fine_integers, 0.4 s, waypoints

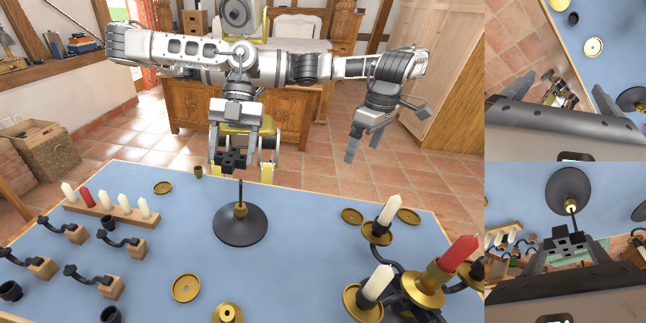R 488 8 203, 49 -8 -87, 15 99 0, 72. L 370 340 166, 0 0 -100, 66 -75 0, 110. Base. Camera 895 63 488, -81 -6 -59, -8 100 1
48832,797,20276,1982,26125,-556,7159,36982,34009,16615,-29388,-11032,-22,11000,0,0,0

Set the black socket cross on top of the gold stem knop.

50907,2777,19474,1888,26058,-515,6155,36984,34033,16603,-29393,-11033,-22,11000,-3,1,0
